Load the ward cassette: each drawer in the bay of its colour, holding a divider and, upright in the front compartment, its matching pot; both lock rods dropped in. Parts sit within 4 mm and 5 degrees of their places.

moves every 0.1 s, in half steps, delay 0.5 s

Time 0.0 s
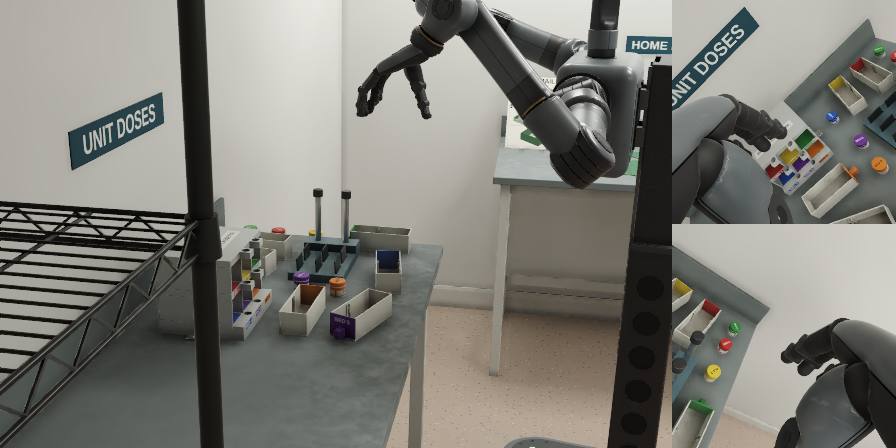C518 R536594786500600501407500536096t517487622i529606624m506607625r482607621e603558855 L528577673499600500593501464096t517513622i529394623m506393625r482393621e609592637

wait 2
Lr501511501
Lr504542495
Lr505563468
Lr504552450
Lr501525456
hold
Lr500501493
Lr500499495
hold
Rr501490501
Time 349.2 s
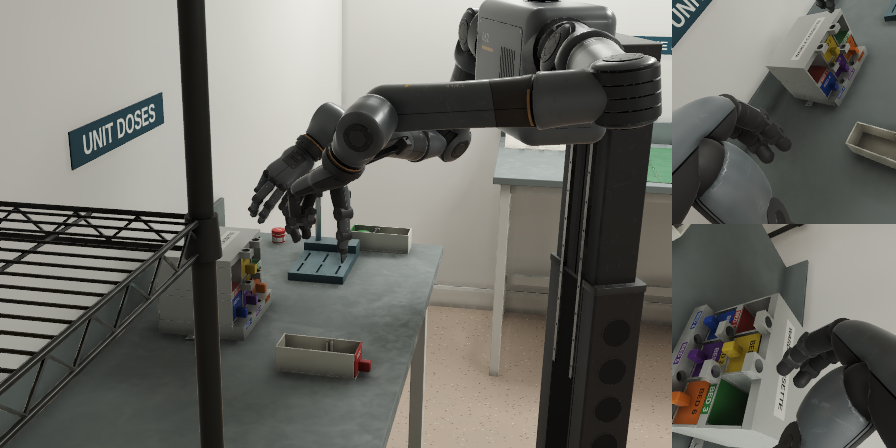C518 R465635698459588523445496417071t517503624i528590625m506591625r487541567e563611761 L494610580499600498574500433072t517498624i528409625m506409624r487460566e597547548

R538456685483560490500e553450553
R540442667485556492500e549448549
R540430647486550497500e544446542
R536424622488544499500e538446538
R533426598492536501500e531450531
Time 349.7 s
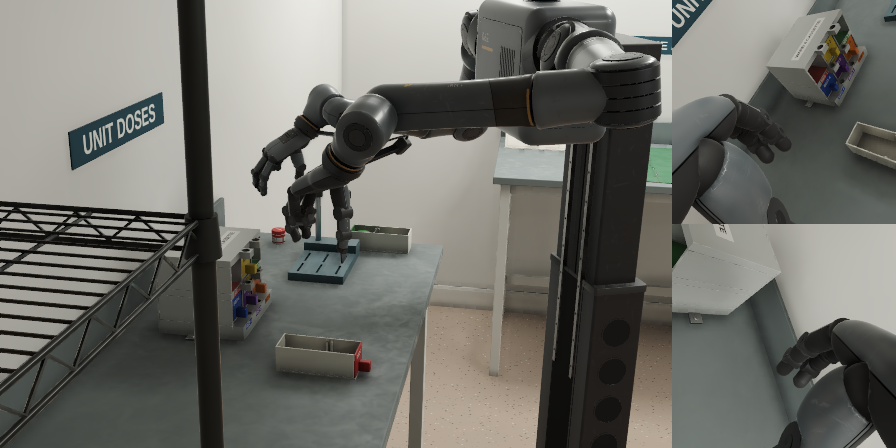C518 R467636751491598518408499461071t517503624i528590625m506591625r487541567e576602777 L494609580499600498574500433072t517498624i528409625m506409624r487460566e597547548

R527430577494530503500e526454525
R523440556494524503500e520460520
R516452542494518501500e515468515
R510466525496510502500e505478511
R505480515500506502500
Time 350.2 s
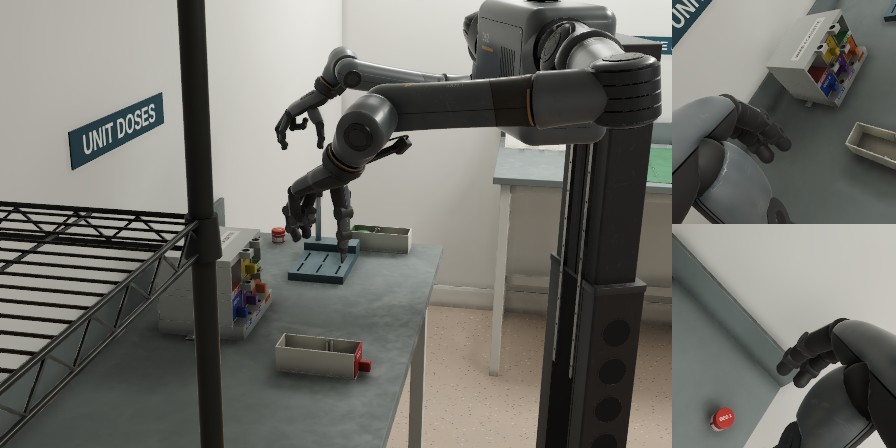C518 R477621788501600506400501504071t517503624i528590625m506591625r487541567e589588789 L494609580499600498574500433072t517498624i528409625m506409624r487460566e597547548

hold
hold
hold
R509494495498506500500
R517490492498514500500
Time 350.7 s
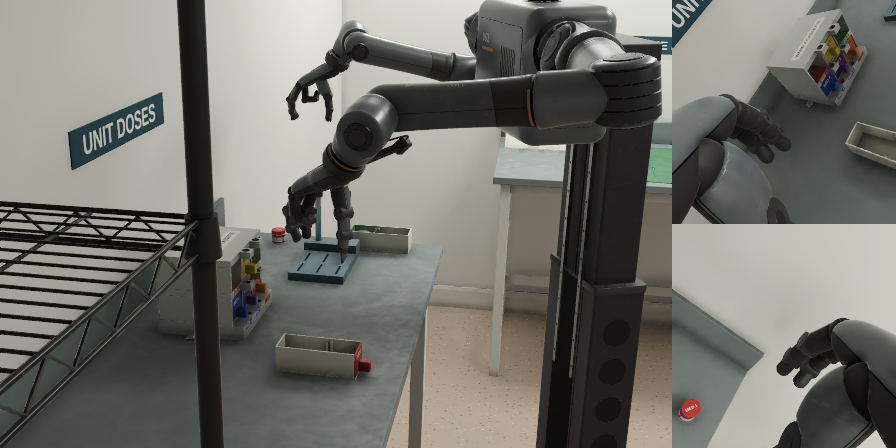C518 R482606802499600499403499524071t517503624i528590625m506591625r487541567e594579794 L494610580499600498574500433072t517498624i528409625m506409624r487460566e597547548

R532494485498520500500
R540502482496526500500
R539512488496532502500
R530520499496536502500
R519532510496536502500
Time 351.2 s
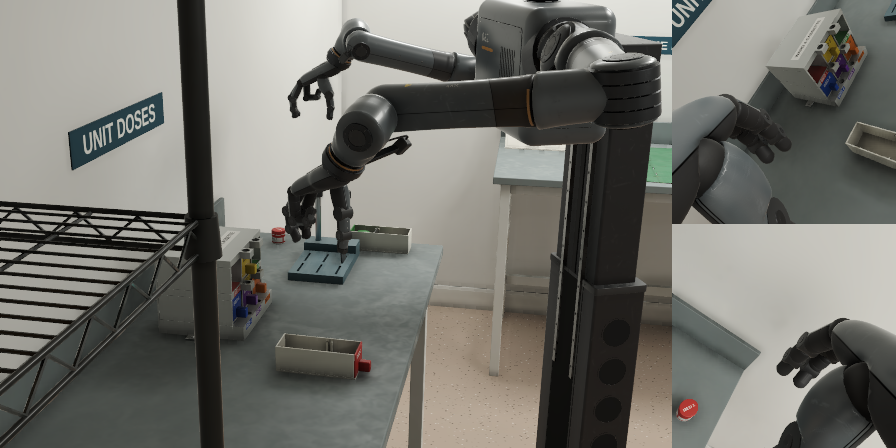C518 R483605802499600499403499526071t517503624i528590625m506591625r487541567e595579793 L494610580499600498574499433072t517498624i528409625m506409624r487460566e597547548

R509542515496536502500
R505550515496536502500
R507554511496536502500e502522482
R510558503496536502500e502524480
R513562495496538504500e503530474
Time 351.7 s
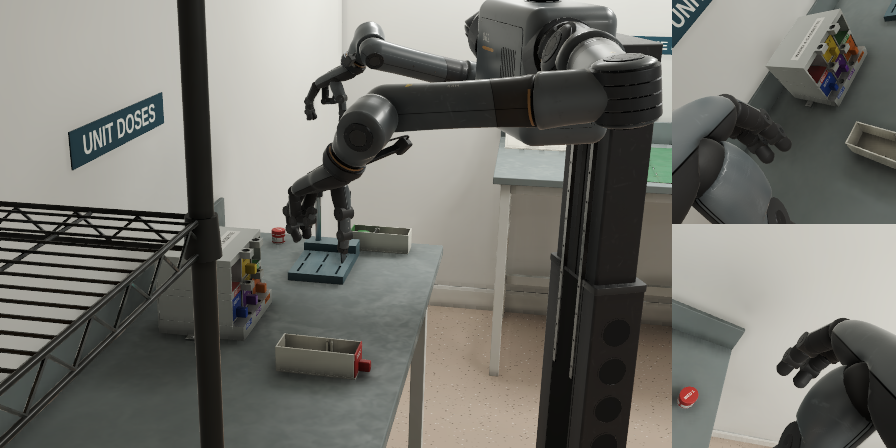C518 R493607800497600497415499553071t517503624i528590625m506591625r487541567e602583789 L494609580499600498574500433072t517498624i528409625m506409624r487460566e597547548

R515564487498538504500
R518566484498536504500
R522566478498536504500
R529568473498536504500
R535568467498536504500
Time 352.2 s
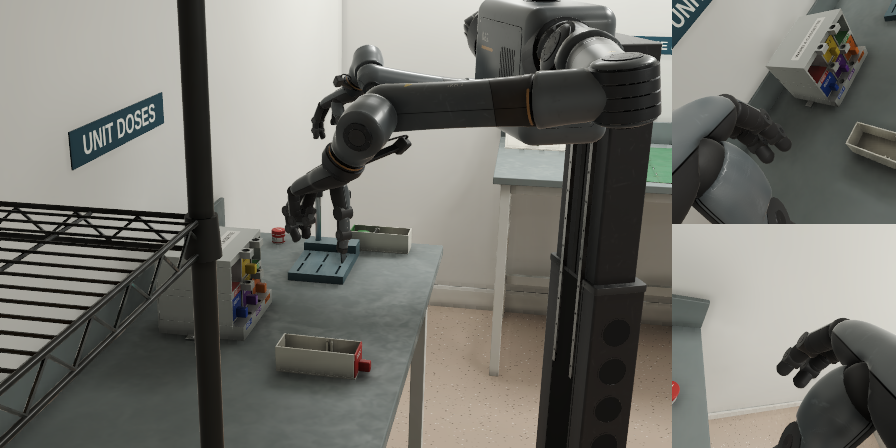C518 R494621802493600494438500578071t517503624i528590625m506591625r487541567e603590784 L494610580499600498574499433072t517498624i528409625m506409624r487460566e597546548

R542570464498538504500e521528450
R548570461498538504500e525522448
R552570459500536504500
R546572466500536504500
R532570477500536504500
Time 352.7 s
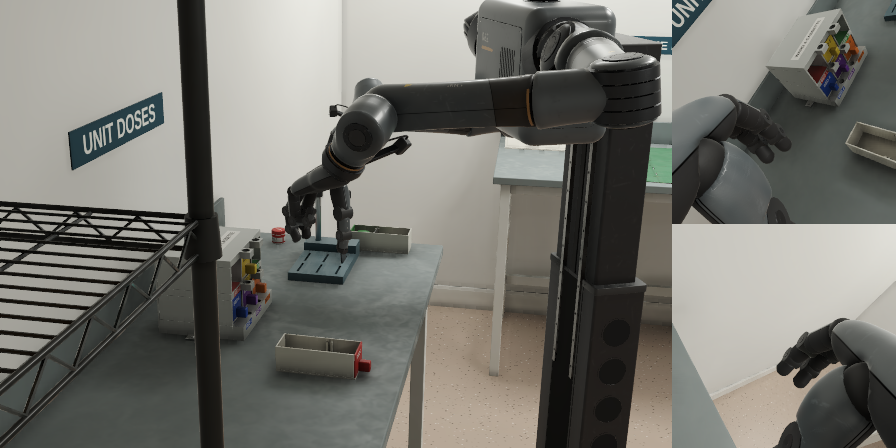C518 R499637797488599495465501594071t517503624i528590625m506591625r487541567e605599773 L494610580499600498574499433072t517498624i528409625m506409624r487460566e597547548

R517562488500532504500
R507554495500528504500e482518474
R500546498500520502500
R500536500500512500500
R500518502
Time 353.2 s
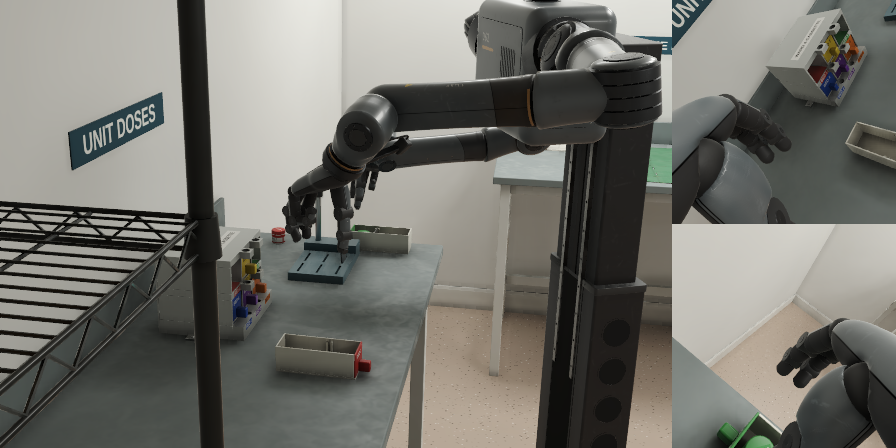C518 R512658787482598499502501600071t517503624i528590625m506591625r487541567e611606758 L494609580499600498574500433072t517498624i528409625m506409624r487460566e597547548

hold
hold
hold
R500514500
R500530502
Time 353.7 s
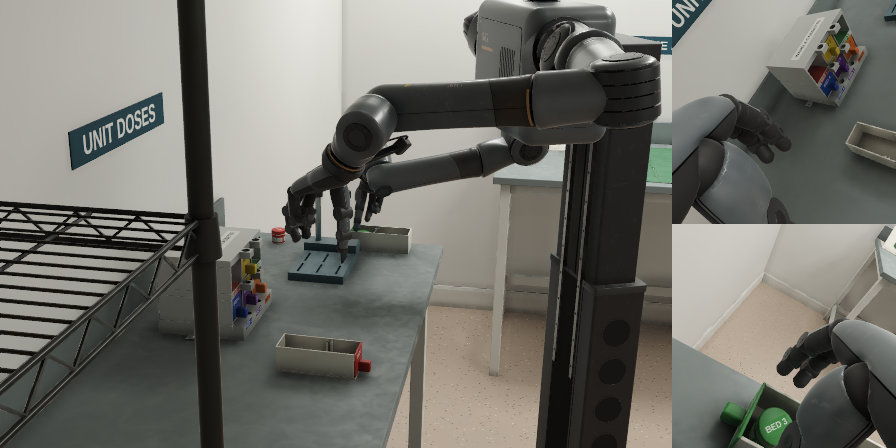C518 R513670786480598503521501598071t517503624i528590625m506591625r487541567e607610751 L494610580499600498574499433072t517498624i528409625m506409624r487460566e597547548

R502536502
R502532502
R500520500
R500506500
hold
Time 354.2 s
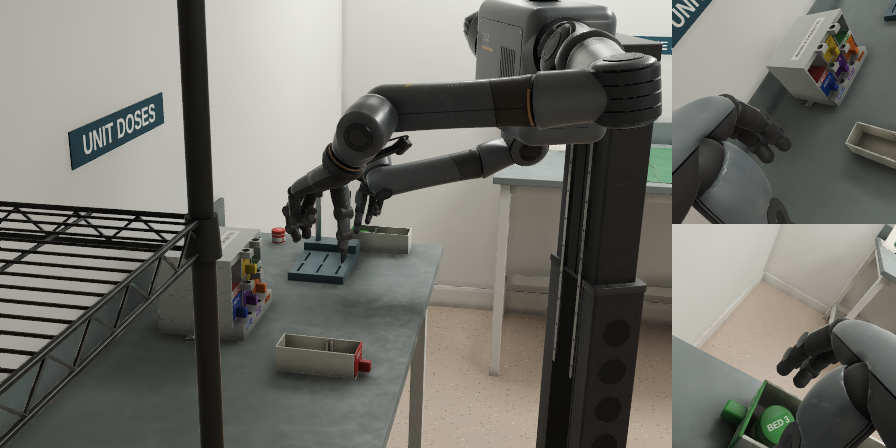C518 R513673786480598503521501598071t517503624i528590625m506591625r487541567e607611751 L494610580499600498574500433072t517498624i528409625m506409624r487460566e597547548

hold
Rt500502500i500497500m500497500
Rt500504500i499494500m500495500
Rt500504500
Rt500504500i499494500m500495500
Rt500504500i499495500m500495500
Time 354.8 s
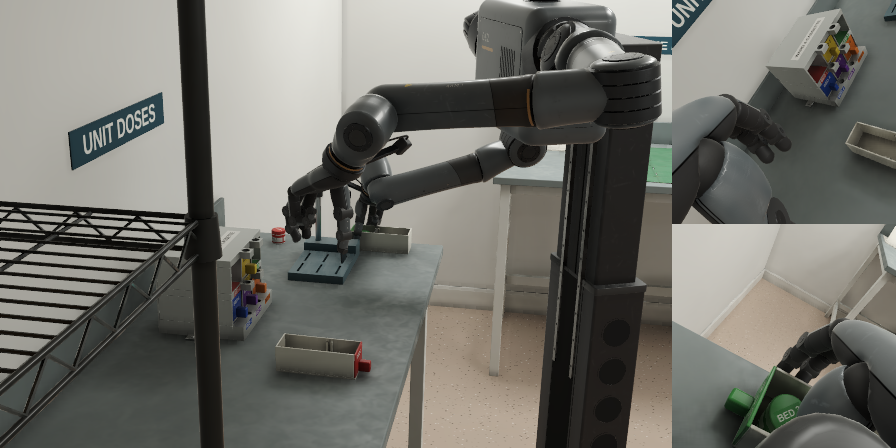C518 R514678786480598503521502598071t517503624i528590625m506591625r487541567e605611750 L494610580499600498574500433072t517498624i528409625m506409624r487460566e597547548

Rt500504500i500495500m500495500
Rt500504500i500495500m500495500
Rt500499500i500499500m500495500
Rt500503500i500499500m500498499
Rt501513499i500495499m500495498r500500498
Rt502524498i499490499m500492498r500500497
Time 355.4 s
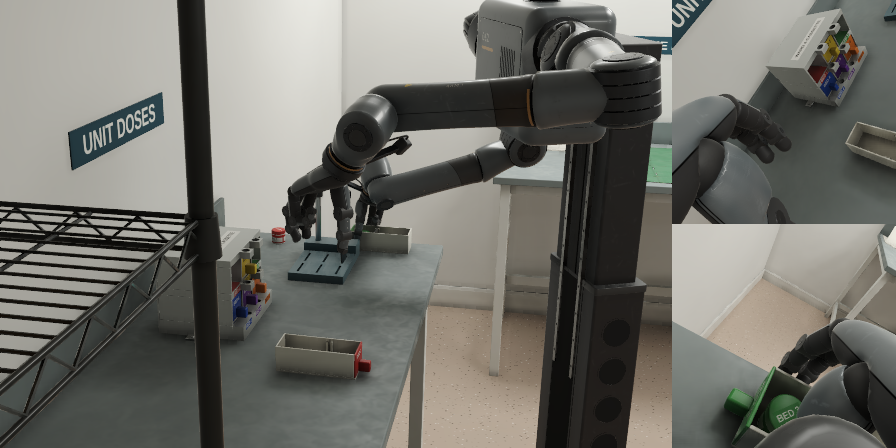C518 R514678786480598503521502598059t517508624i527582625m506584625r487541567e606611750 L494610580499600498574500433072t517498624i528409625m506409624r487460566e597547548

Rt502525497i499489499m500489498
Rt502525496i499487498m500487497r500500497
R500496500i499486498r500500497
R500492500r500500497
R500478500r500500497
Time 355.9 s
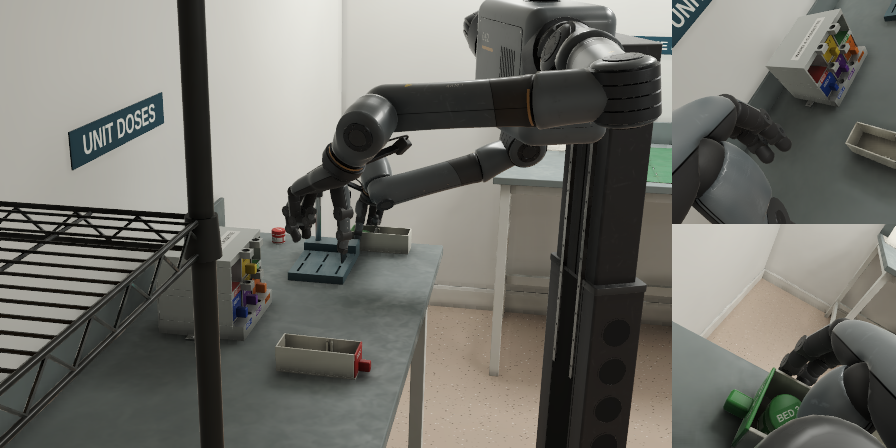C518 R514678786480598503521502598054t517510624i527580624m506580624r487541566e606611750 L494610580499600498574500433072t517498624i528409625m506409624r487460566e597547548

R500464500e507496509
R500454500500496500500t501525496r500501497
R500450500500490498500
R500448500500480498500
R496444500500472500500r500501498
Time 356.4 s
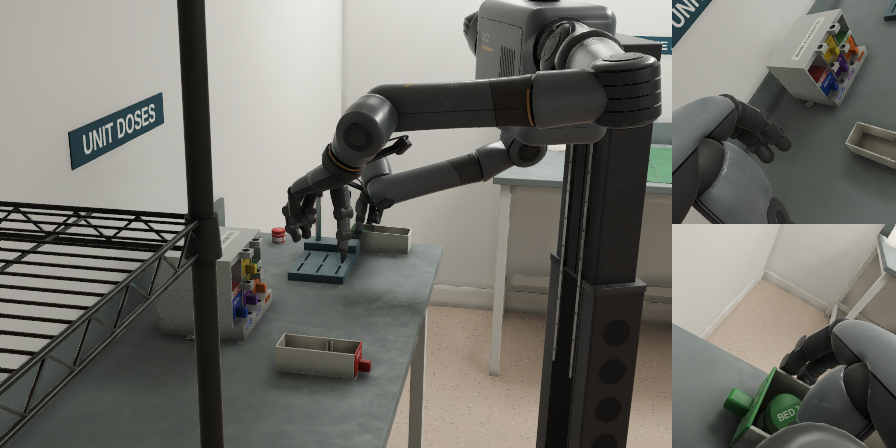C518 R514677786480598503521501598052t517511624i527579624m506580624r487541561e606611750 L494610580499600498574499433072t517498624i528409625m506409624r487460566e597547548

R483440504500466500500e520474538
R469438509500464500500e505474549
R452438517500462500500
R440440522500462498500
R436442518500462498500
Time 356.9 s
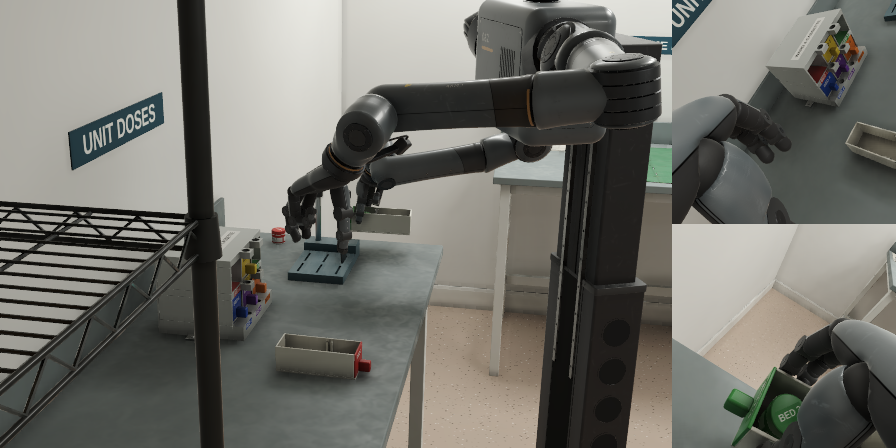C518 R513664786480598501511501599052t516511623i527579624m506580624r487542558e609609753 L494610580499600498574499433072t517498624i528409625m506409624r487460566e597547548

R439442512500462500500
R445446503500462500500
R448448493500462500500e471476545
R451454483500462500500t503525496e472476541
R454458475500462500500e472478535
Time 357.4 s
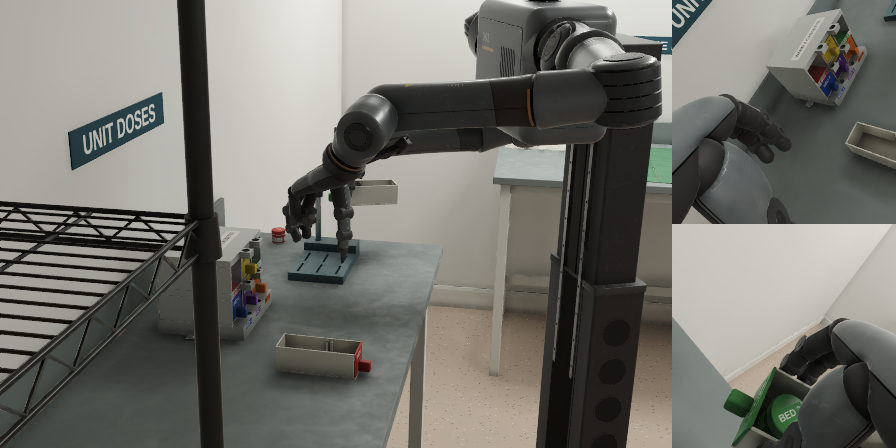C518 R502648790482598494477501597052t516511623i527579624m506580624r486542556e609603765 L494609580499600498574500433072t517498624i528409625m506409624r487460566e597547548

R455462467500462500500e471482531
R458464460500462500500e469484527
R461470450500462500500e470486523
R461472442500462502500e468486521
R466476436500462500500
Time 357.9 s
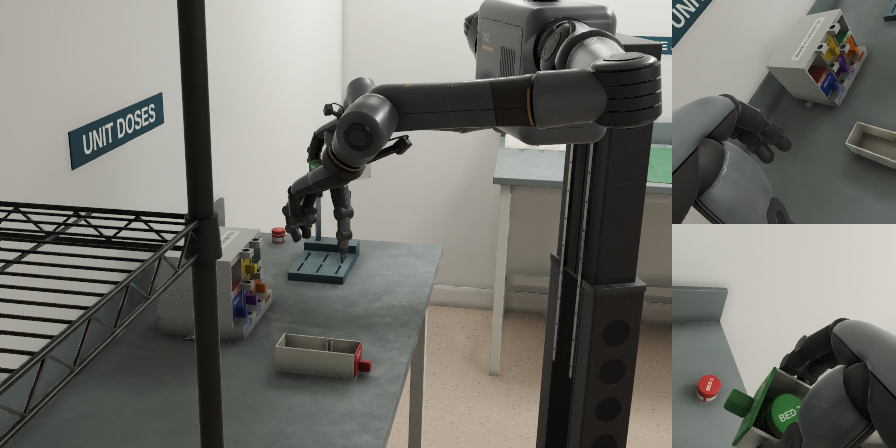C518 R488635788485598489444501583052t516511623i527579624m506580624r486542556e601598777 L494609580499600498574500433072t517498624i528409625m506409624r487460566e597546548

R468480433502462500500
R471484427500462500500
R474486421500462500500
R478486415500462500500
R483488412500462500500
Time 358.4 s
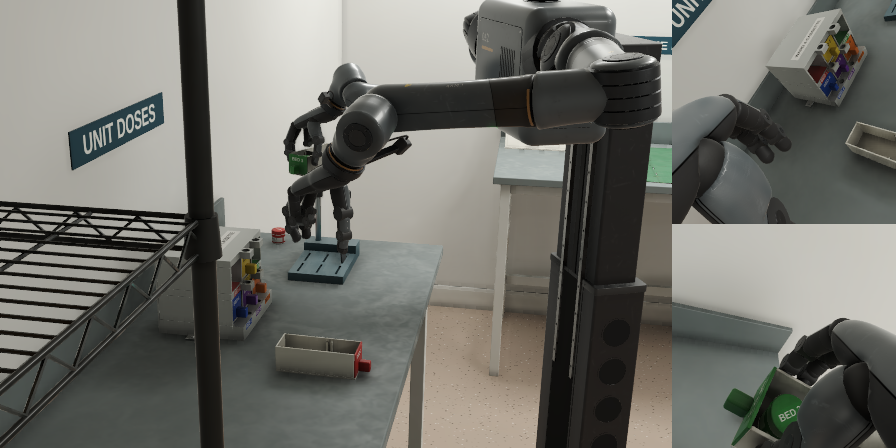C518 R477627775490598484419501558052t516511623i527579624m506580624r486542556e592594784 L494610580499600498574499433072t517498624i528409625m506409624r487460566e597547548

R487490410500462500500
R491492409500462502500e457492504
R497494407500462502500
R503496406500462500500
R507496406500462500500
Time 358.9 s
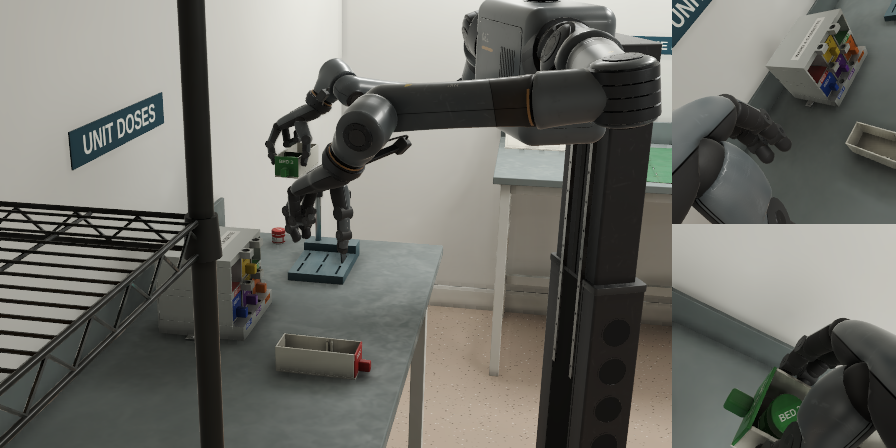C518 R470623754496598483403501526052t516511623i527579624m506580624r486542556e581591787 L494610580499600498574499433072t517498624i528409625m506409624r487460566e597547548

R511498407500462500500
R517498409500462500500
R523498412500462500500
R529498414500462500500
R532500417500462502500
